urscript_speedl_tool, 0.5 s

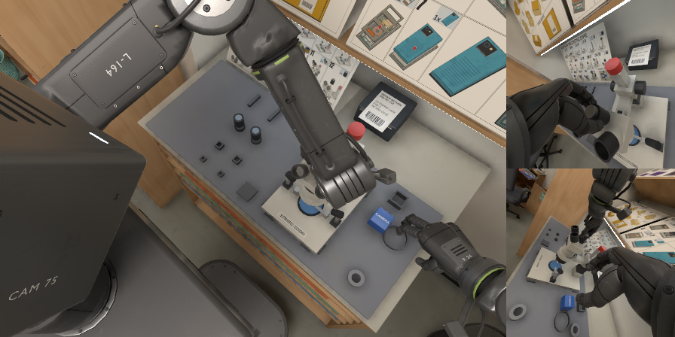R 247 614 129, -11 97 23, -41 -26 87, 45, tips 12 11 104, 20 68 105, 5 68 105, -8 34 55, -18 33 50. L 111 628 293, 4 100 3, 14 2 -99, 28, tips 13 -18 105, 20 -59 106, 5 -59 106, -9 -34 55, -18 -33 50. Base. Camera 883, -4 91 42, 100 5 0

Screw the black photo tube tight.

speedl(in_tool([0.000, 0.000, 0.000, 0.00, 0.00, 0.00]), a=5) # right
rq_move(114) # right
set_thumb([0.000, 0.000, 0.000]) # right
set_index([0.000, 0.000, 0.000]) # right
set_middle([0.000, 0.000, 0.000]) # right
set_ring([0.000, 0.000, 0.000]) # right
set_little([0.000, 0.000, 0.000]) # right
speedl(in_tool([0.001, -0.002, -0.001, -0.03, 0.00, 1.70]), a=5) # left
rq_move(222) # left
set_thumb([0.003, -0.037, -0.014]) # left
set_index([-0.001, 0.012, -0.005]) # left
set_middle([-0.002, 0.012, -0.008]) # left
set_ring([0.000, 0.000, -0.004]) # left
set_little([0.001, -0.001, -0.004]) # left
set_base([0.000, 0.000, 0.000])
